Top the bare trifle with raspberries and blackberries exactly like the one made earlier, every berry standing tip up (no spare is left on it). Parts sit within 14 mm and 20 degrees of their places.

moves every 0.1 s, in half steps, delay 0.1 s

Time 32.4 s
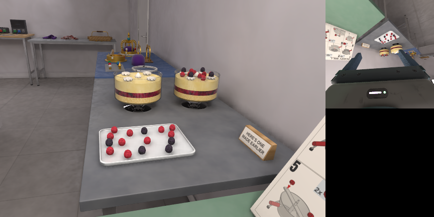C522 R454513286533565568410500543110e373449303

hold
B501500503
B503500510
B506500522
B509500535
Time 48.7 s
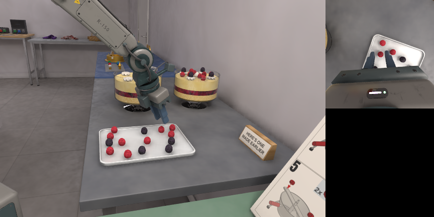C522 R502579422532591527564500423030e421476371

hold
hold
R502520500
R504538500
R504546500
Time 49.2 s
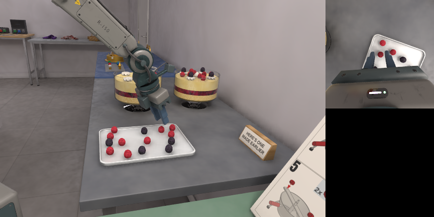C522 R502582422532591527564500423030e421476371

R502536500
R500524500
R500514500
R500506500
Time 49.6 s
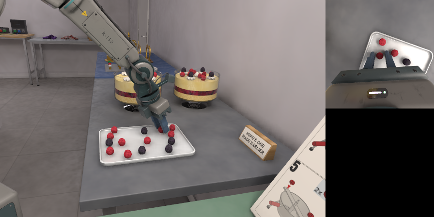C522 R503588422532591527564500423030e425479372

hold
hold
R500500500500500500493
hold
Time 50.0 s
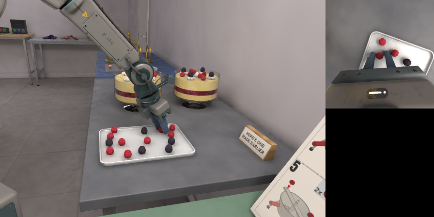C522 R502589422532591527564500423030e426479372

hold
hold
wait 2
R500498500500500500497
hold
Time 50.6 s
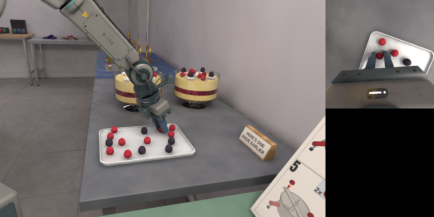C522 R502589422532591527564500423022e426479372

hold
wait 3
R498474504
R497446508
R492414519500494500500
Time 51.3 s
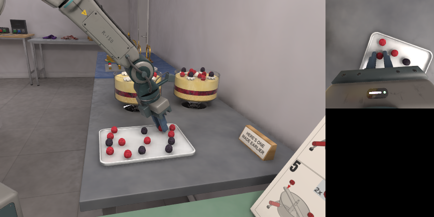C522 R502586423532591527564500423020e425478372

R489402529500486500500
R484398546502478500500
R479402556502472500500
R473412571502468500500
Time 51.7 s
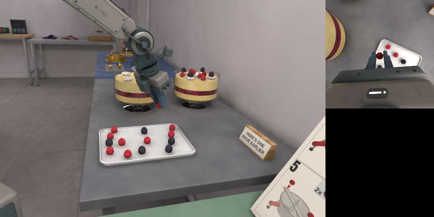C522 R500567430529591531572500431020e418474370

R470422579500466500500
R467436592502466500500
R463446598502466500500
R462460602502466500500
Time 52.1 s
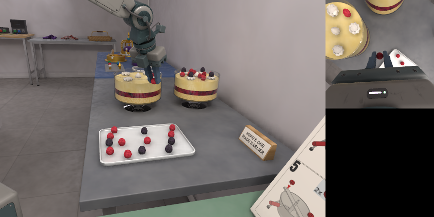C522 R493551446521590537586501449020e416473370

R460470606502466498500
R459482611502468498500
R457490611502468500500
R457496609502466500500
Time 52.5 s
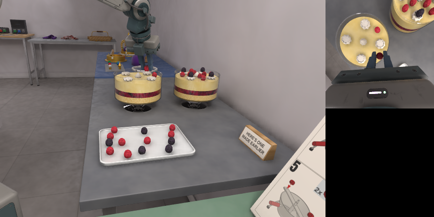C522 R485546467513590542595500470020e419477378

R459500609502468500500
R460504604502472500500
R461508598502476500500
R470508581502484500500
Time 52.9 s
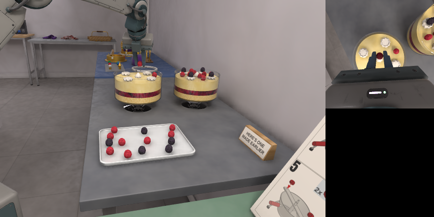C522 R477546489504590544600500491020e424486390

R476506563
R485502536
hold
hold
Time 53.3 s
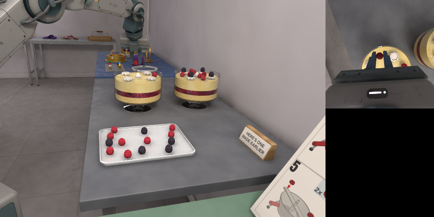C522 R472547500501589545600500496020e425493399

hold
hold
R500500500
hold
R502500500
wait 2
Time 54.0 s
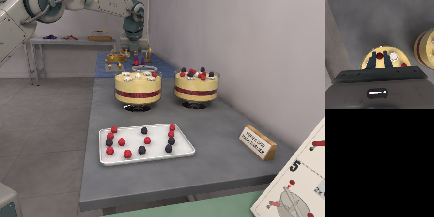C522 R472547500501589545600500496020e425493399

hold
R498518500
R496538500
R496546500
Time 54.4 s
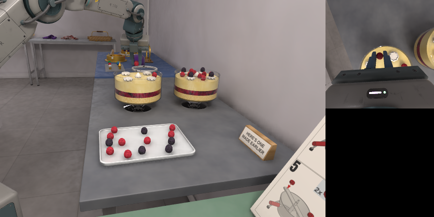C522 R472549500502589545600500496020e425493399

R498536500
R500524500
R500514500500500500509
R500506500
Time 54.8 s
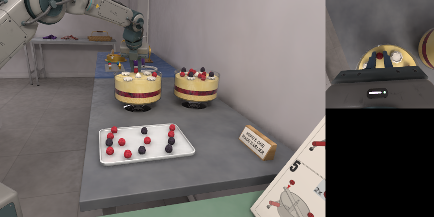C522 R472556500501589545600500496020e425494399

hold
hold
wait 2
R502474496
R505450487500502500500
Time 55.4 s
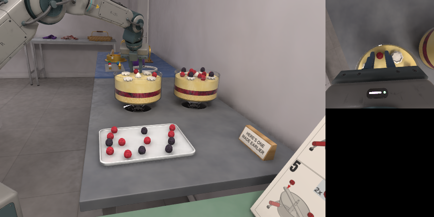C522 R472556500502589545600500496029e426494399

R520446454500506500500
R536464416500510500500
R547480391500518500500
R551488386500528500500
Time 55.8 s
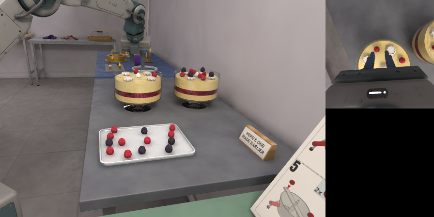C522 R476548491503589545600500493029e424488392

R549498389498532502500
R549504389498534502500
R549512389498534500500
R547516391498534500500
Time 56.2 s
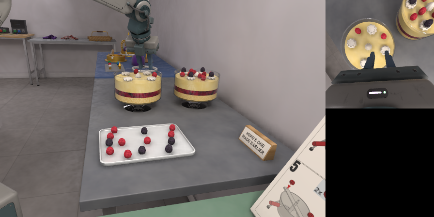C522 R486547469512589543596501472029e421479379

R547526391496534500500
R550534393496534502500
R546544395498534500500
R544552397498534500500
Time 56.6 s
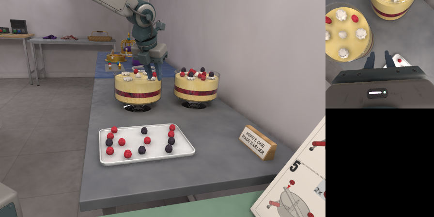C522 R496552447521590538587501450029e418474372

R541562404498534500500
R541570408498534500500
R536576418498532500500
R531576427498526500500
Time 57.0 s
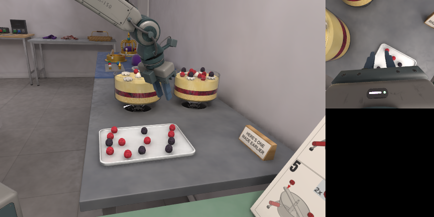C522 R504564427529591531573500431029e419474368

R525568443498516500500
R518558458500508500500
R510534477
hold
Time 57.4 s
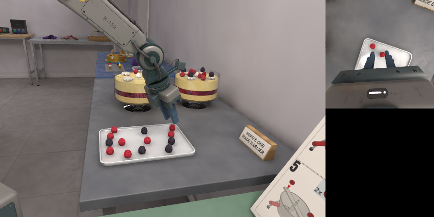C522 R510578415532591526563500422029e424477368

hold
hold
hold
R500518502
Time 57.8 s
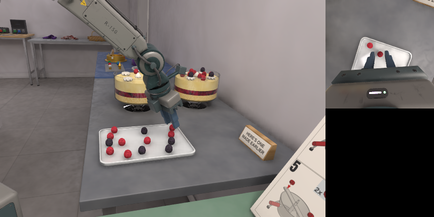C522 R510579414533591527563500422029e425477367

R502536502
R502544502
R502536502
R500524502
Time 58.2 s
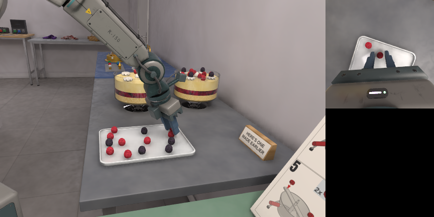C522 R510586415533591527563500422029e428479368

R500516500
hold
hold
hold
R500500500500500500494
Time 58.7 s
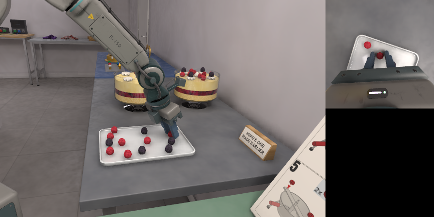C522 R510588415533591527563500422029e430480369

hold
hold
hold
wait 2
R500500500500500500497
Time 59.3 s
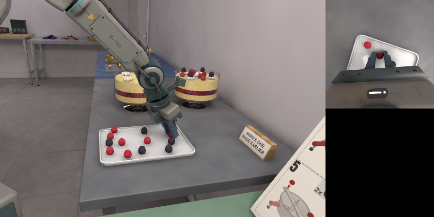C522 R510588415533591527563500422023e430480369

hold
hold
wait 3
R499474506
R495446515
